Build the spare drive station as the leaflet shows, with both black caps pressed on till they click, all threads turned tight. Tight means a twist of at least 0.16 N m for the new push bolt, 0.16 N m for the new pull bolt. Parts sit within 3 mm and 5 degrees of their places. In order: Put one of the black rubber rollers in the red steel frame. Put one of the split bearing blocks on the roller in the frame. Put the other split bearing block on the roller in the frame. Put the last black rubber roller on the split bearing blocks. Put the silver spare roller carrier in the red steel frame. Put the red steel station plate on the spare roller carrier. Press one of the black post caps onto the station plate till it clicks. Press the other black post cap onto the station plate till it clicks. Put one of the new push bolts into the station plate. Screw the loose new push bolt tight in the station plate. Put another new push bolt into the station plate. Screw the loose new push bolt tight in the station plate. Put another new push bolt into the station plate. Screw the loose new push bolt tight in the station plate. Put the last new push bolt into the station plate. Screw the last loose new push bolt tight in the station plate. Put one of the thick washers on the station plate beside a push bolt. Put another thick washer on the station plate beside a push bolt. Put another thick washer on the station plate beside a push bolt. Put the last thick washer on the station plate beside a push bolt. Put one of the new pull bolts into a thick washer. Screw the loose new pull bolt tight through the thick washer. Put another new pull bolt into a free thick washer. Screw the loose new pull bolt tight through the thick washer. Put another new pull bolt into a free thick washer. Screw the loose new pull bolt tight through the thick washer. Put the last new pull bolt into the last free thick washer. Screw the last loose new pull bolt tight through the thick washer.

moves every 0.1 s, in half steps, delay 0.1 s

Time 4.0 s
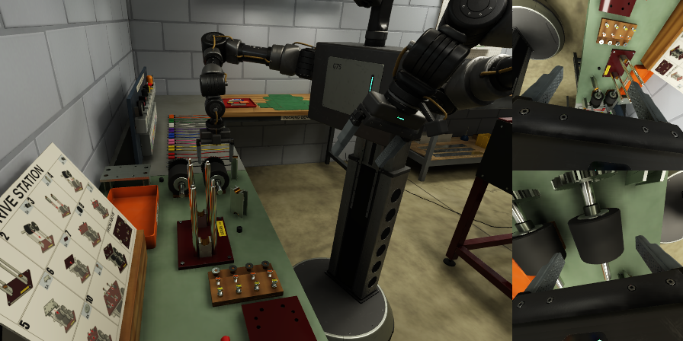C526 R464628531500600500597500524110e459528583 L552562396466591522407471477100e639498372

L507522476528436489500
L507526478528436489500
L505530484528438489500
L502534490528442489500
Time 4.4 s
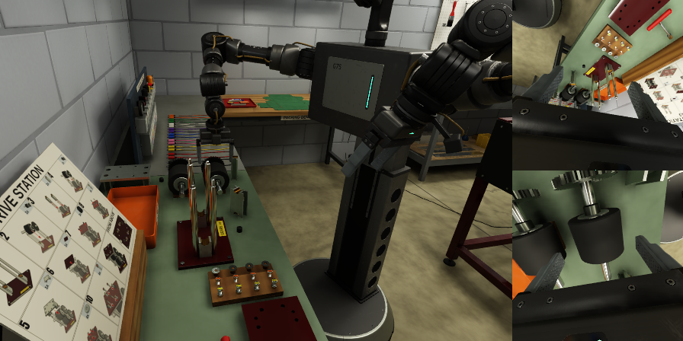C526 R464628531500600500597500524110e459528583 L553566391462589524428488432100e642504370

L500528494520458491500
L500514498510478494500
L500502500
hold
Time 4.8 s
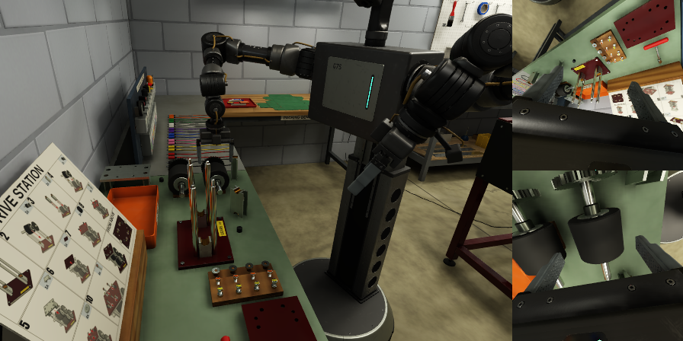C526 R464628531500600500597500524110e459528583 L554571389461588525446500416100e644509369

hold
R500520500
R500544500
R500568500
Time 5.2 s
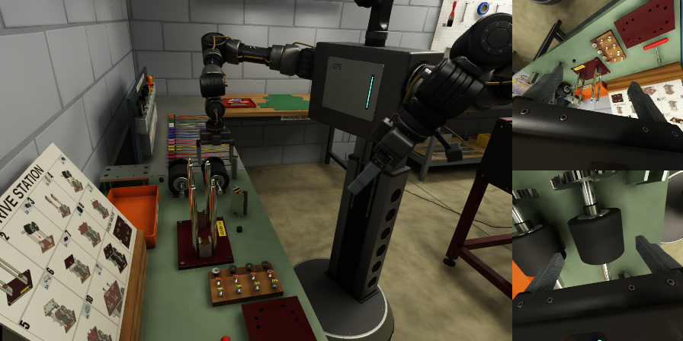C526 R464628531500600500597500524110e459528583 L554571390461588525446500416100e644509369

R500576500498500500500
R500572500
R502562500
R500544500e498522490
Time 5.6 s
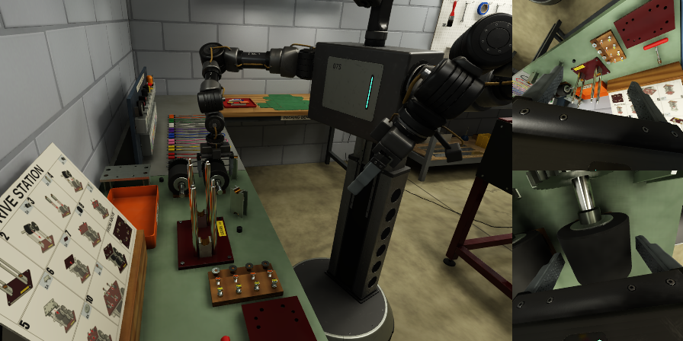C526 R464643531500600500597500524110e458538581 L554571390461588525446500416100e644509369

R502530500500500500500e498512492
R500514500
hold
hold
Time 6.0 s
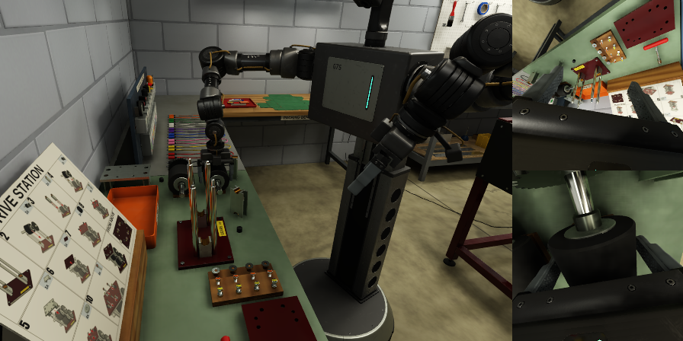C526 R465649531500600500597500524110e458541579 L554571389461588525446500416100e644509369

R500498500500500500476
hold
hold
R500500500
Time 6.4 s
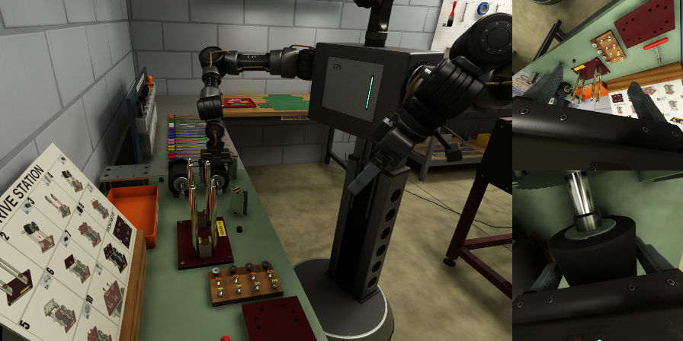C526 R464649531500600500597500524098e458541579 L554571390461588525446500416100e644509369

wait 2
R500478500e502496512
R502454498e503490520
R504422486
R511398468
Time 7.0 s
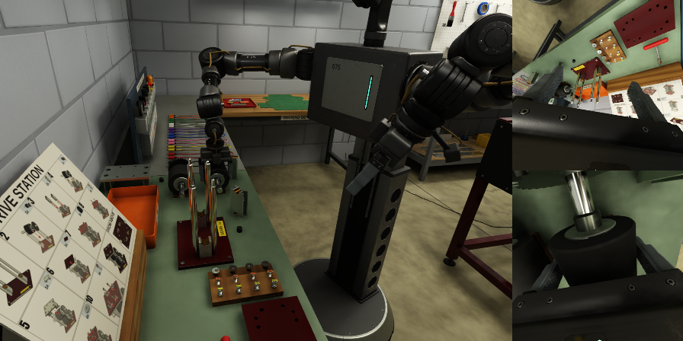C526 R464645531501600500597499524098e458542581 L553571390461589525446500416100e644509369

R524382443
R533386421e494424434
R535400407e497422414
R537414405e503430402
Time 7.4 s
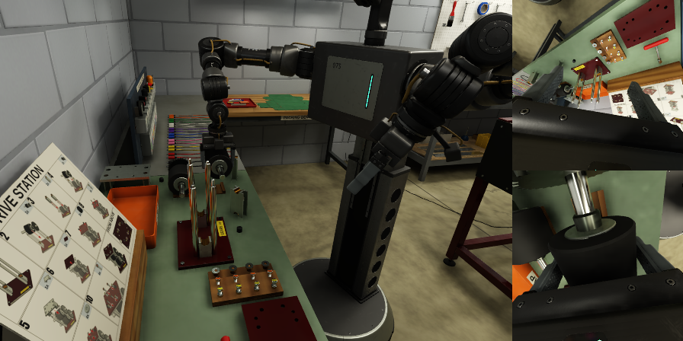C526 R468629523500600499597500523098e458532576 L553571390461589525446500416100e644508369

R537418403
R541420401
R542426397500500502500
R542428397500500504500
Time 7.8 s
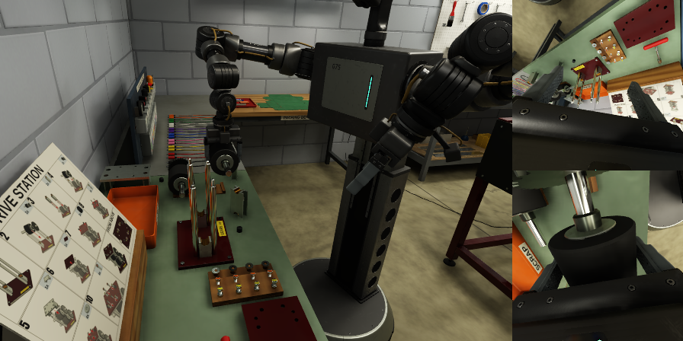C526 R475615503500600500597500524098e458521558 L553571390461589525446500416100e644509369

R538430395498500510500e536442395
R534430397495500518500e548434392
R528428395493500524500e562418390
R522428397493500526500e572422394
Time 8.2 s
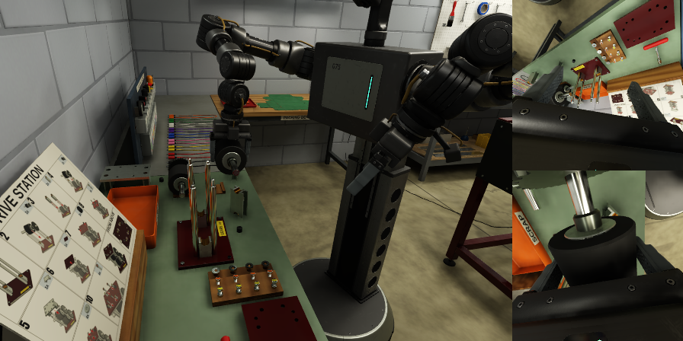C526 R482604483493600498597507523098e464512538 L553571389461589525446500416100e644508369

R510426394493500530500e575430403
R498428396493500530500e577444411
R471430403491498532500e579442425
R445436414491500532500e570452440
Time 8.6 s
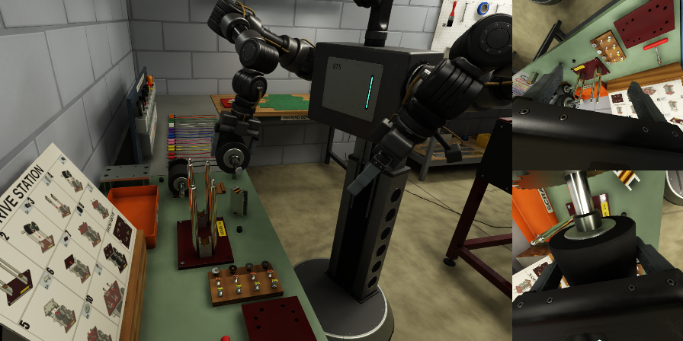C526 R483593462475597494594526522098e477500519 L553571389461589525446500416100e644509369

R416450431493500532500e547474458
R404470447493500528500e523502469
R415500467493500524500
R445532482495500518500
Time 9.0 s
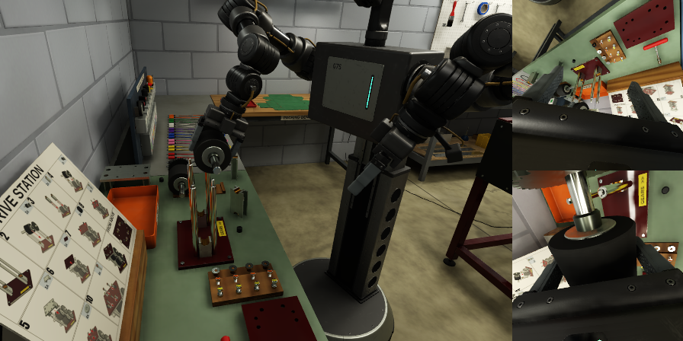C526 R467587448457590489587544521098e487496509 L553571389461588525446500416100e644508369

R478566497
R494586502500500506500 L506498502
R504600506
R504604506e481598481
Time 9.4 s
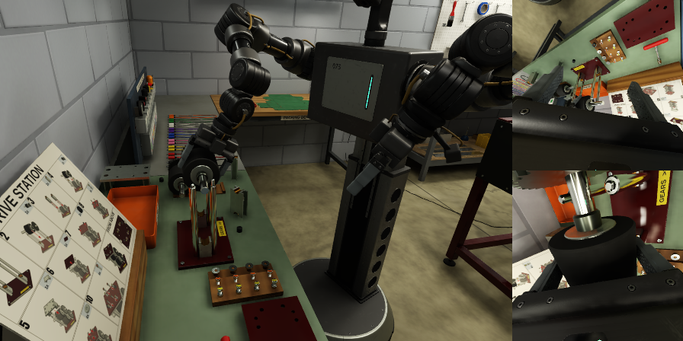C526 R462602446452587488584549520098e485506505 L553571389461589525446500416100e644508369

R502606508e483604483
R502604508e490592486
R502588506e496576490
R504570506e500562490
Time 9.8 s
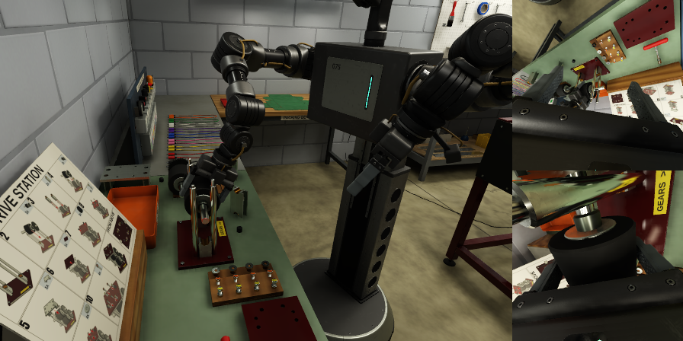C526 R462621446452587488584550520098e482525502 L553571389461589525446500416100e644509369

R504536506
R504508506
hold
R504486506
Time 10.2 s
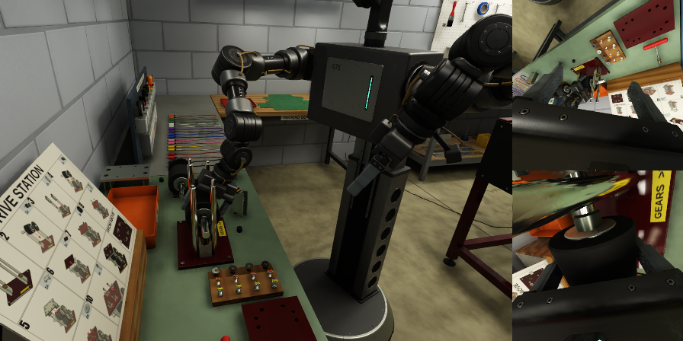C526 R462632446452587488584549520098e482534501 L553571389461589525446500416100e644509369

hold
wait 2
R506484504
hold
hold
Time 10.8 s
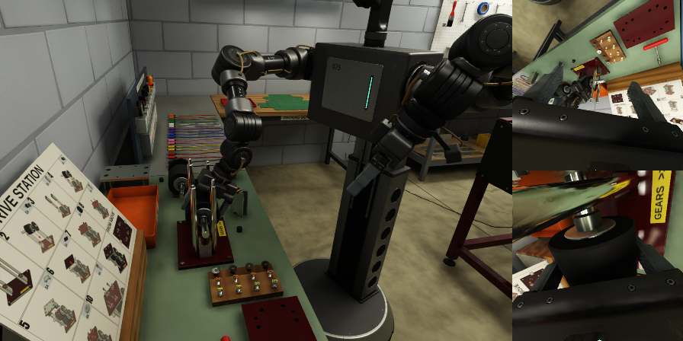C526 R462632447452587488584549520098e482534501 L553571389461589525446500416100e644509369

hold
hold
R504502502e498512500
R504518502e498542502 Le498498500
R504536504502500502500e498546502
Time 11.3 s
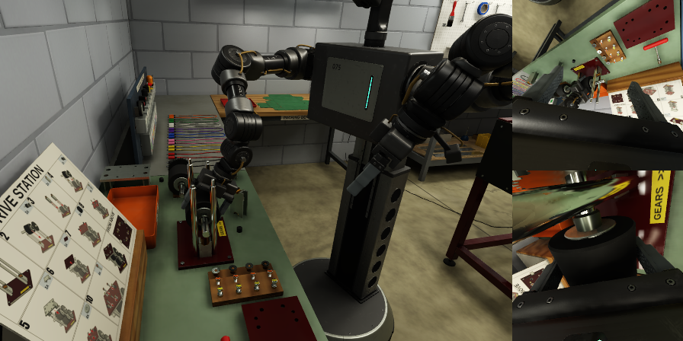C526 R462632447452587488584550520098e482534501 L553571389461589525446500416100e644509369

R504540502e506548496
R504536502e508534494
R508526502e508530494
R506512502e504518498
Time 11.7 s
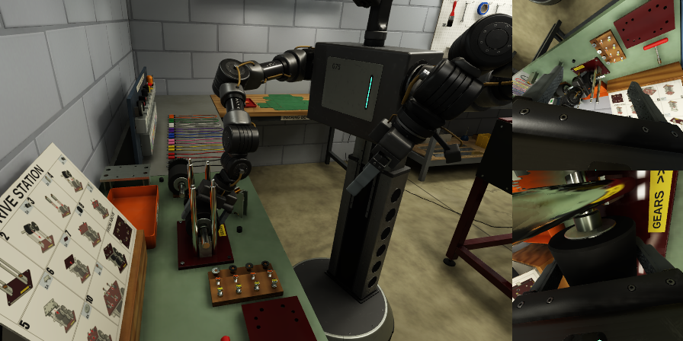C526 R462642447452587488584550521098e482544502 L553571389461589525446500416100e644508369

R504504502e500514502
Re502506500
R502500502500500500510
hold
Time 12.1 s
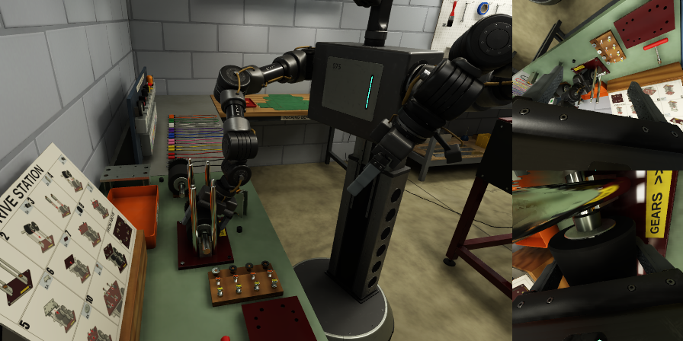C526 R462646447452587488584550521099e482548502 L553571389461589525446500416100e644509369

hold
hold
hold
hold
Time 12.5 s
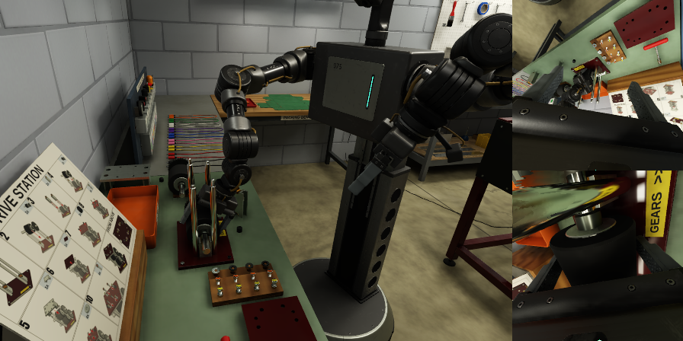C526 R462645447451587488584550521108e482548502 L554571390461588525446500416100e644509369

hold
hold
hold
hold
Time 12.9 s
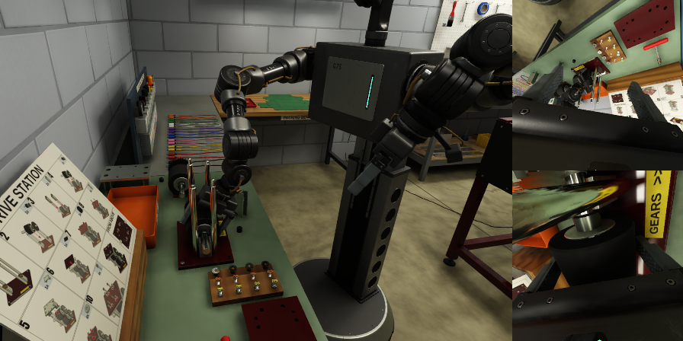C526 R462646447452587488584550521108e482548502 L554571389461588525446500416100e644509369

R500502500
R498502500
hold
R500500500
hold
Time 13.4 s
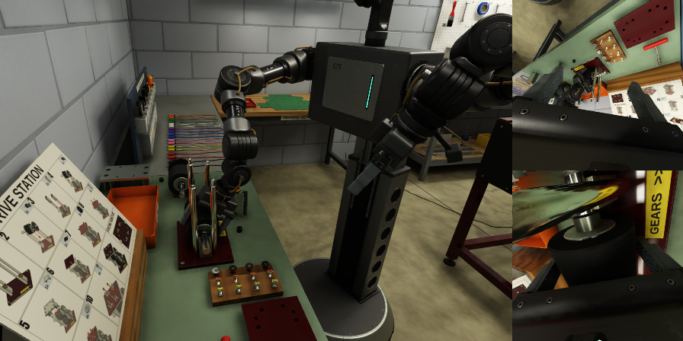C526 R462646447452587488584550521108e482549502 L554571389461588525446500416100e644509369

hold
R514474504e498476498 L483508521494516508460
R530448507e496456498 L466520543487536516460
R544420510e494434498 L446536568479558523460
R550410514 L433546580475572529473
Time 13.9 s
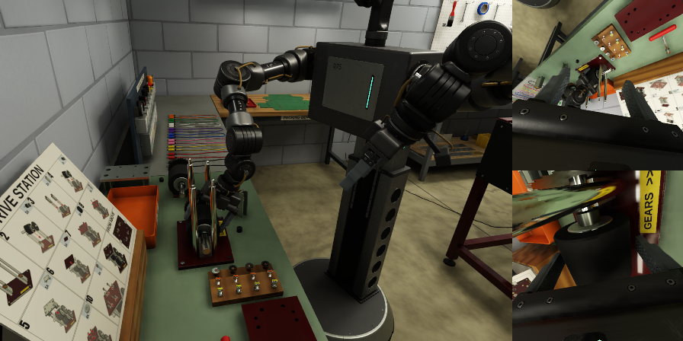C526 R466640448452587488584550521108e482545502 L550573394459587527434492425074e641508368

R553400516496502496500e498412502 L429552588471578535500
R555394518492502492491e500392508 L429554588469582539500
R555388524488502488500e497378522 L435552584467580541500
R555384532487500484500e488382544 L439550582465580541500
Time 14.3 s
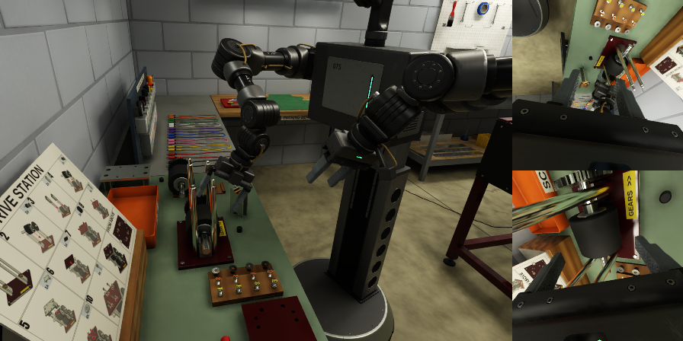C526 R475621451454588485586548519104e481529502 L536583410455584532412464470054e627509366

R547384544485500479500e474394571 L443548584464578543500
R534388553485500477500 L447548584462578543500
R516396569483500475500 L449548582462576545500
R501404580483500473500 L453548580460574545500
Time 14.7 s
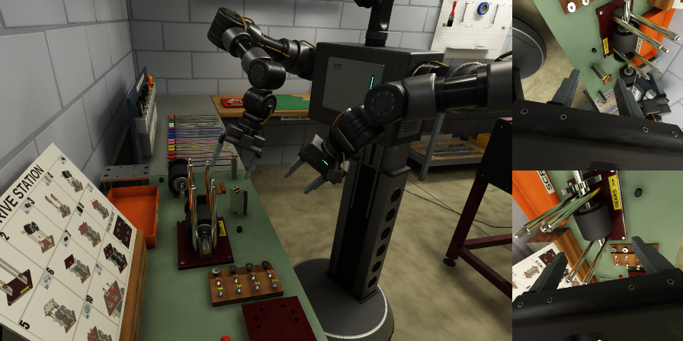C526 R484600459465591476591539514099e477508514 L526593426451579537423441525054e610514366

R485418594481500473500 L455550582460574547500
R473428599481500473500 L459550587458574547500
R462440605483500473500e459500705 L461552587458572549500e417556521
R458444607483500471500e479510705 L463552589458570549500
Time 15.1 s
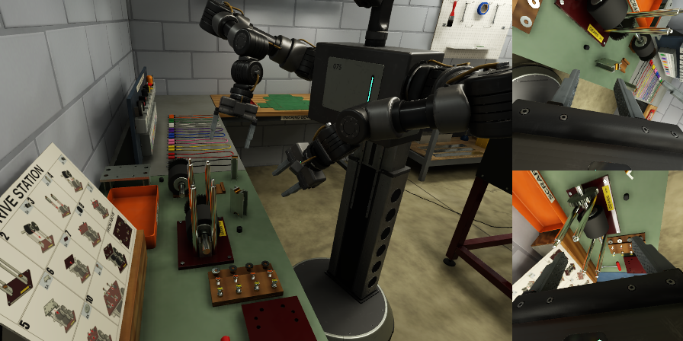C526 R481585476480592465596525510099e466501545 L518602441448574542466437570054e594524368

R458448609485500473500 L465556589456568551500
R460452611485500475500 L465556593456566551500
R460458611489502478500 L465560597454566550500
R458462613491504482500 L463562599452564548500e414570559
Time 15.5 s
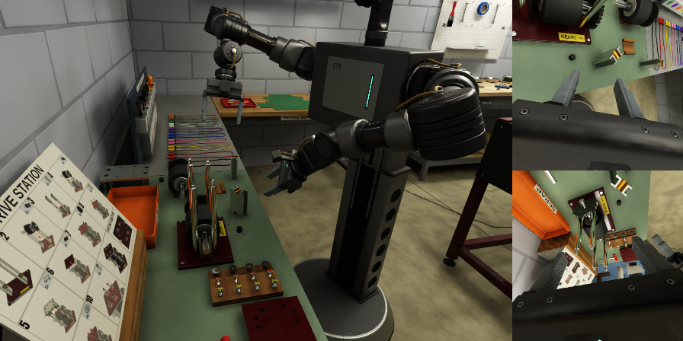C526 R473575497496590456599509508099e464504583 L511613459444569546521458588054e578536374

R456470615494506486500 L461564597452560544500
R456478613498506492500 L459564589457554539500
R463492595500506494500 L460558569469536527500
R474504569502506498500 L464546545486518514500
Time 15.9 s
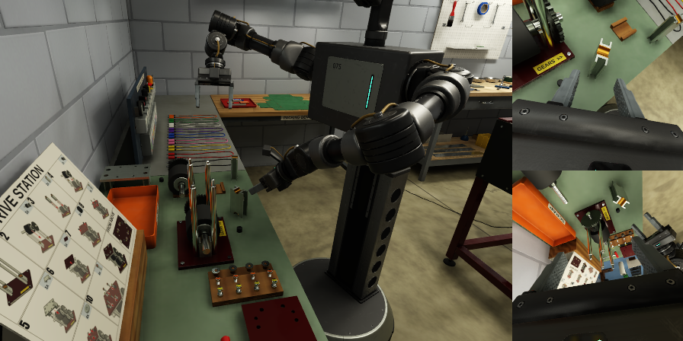C526 R465570519501588452600501505099e472512611 L503625477443567548561495579054e562548387

R487510536 L477526519
R496504510502502500500 L492510504
R500500498
hold
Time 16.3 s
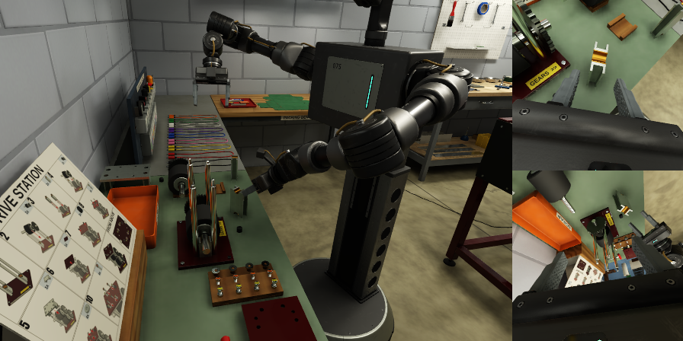C526 R462571526501588453600500503099e475516618 L499630481443567548564500577054e557554393

hold
L492510508
L481520515
L473530523
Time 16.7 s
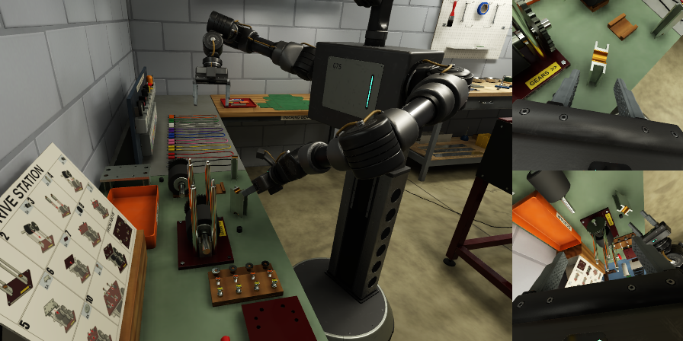C526 R462571525501588453600500503099e475516618 L499630481443567548564500577054e557554393

L469532523
L473532523e479520531
R500500500 L477526519
L484520513
